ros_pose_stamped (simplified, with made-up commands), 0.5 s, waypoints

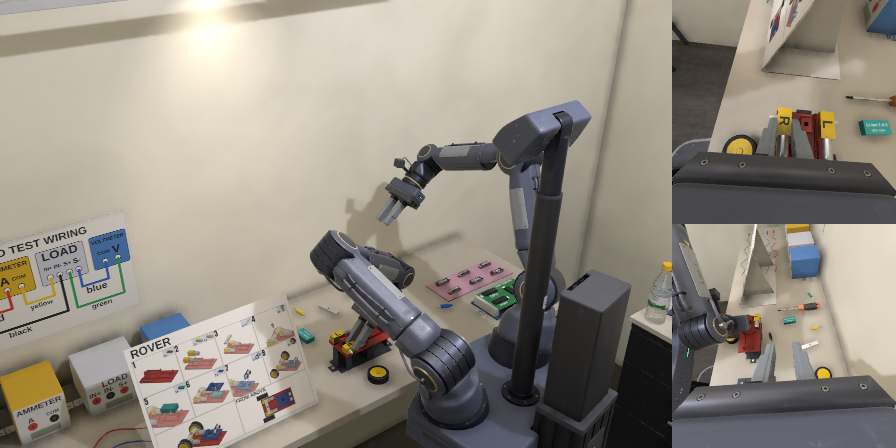R 531 -136 318, 14 75 -64, 98 -18 0, 23. L 404 126 88, 12 66 -75, 99 -17 1, 18. Base. Camera -617 1182 1232, 63 -62 -47, -70 -71 -1
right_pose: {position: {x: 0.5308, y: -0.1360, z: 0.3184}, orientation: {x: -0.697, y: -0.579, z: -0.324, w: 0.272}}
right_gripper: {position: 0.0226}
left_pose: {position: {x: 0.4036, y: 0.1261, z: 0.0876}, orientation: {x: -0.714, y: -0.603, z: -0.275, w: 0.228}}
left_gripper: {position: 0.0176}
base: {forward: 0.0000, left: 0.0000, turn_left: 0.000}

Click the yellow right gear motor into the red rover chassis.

right_pose: {position: {x: 0.5307, y: -0.1364, z: 0.3186}, orientation: {x: -0.698, y: -0.579, z: -0.323, w: 0.271}}
left_pose: {position: {x: 0.4042, y: 0.1301, z: 0.0738}, orientation: {x: -0.716, y: -0.604, z: -0.268, w: 0.224}}
left_gripper: {position: 0.0000}
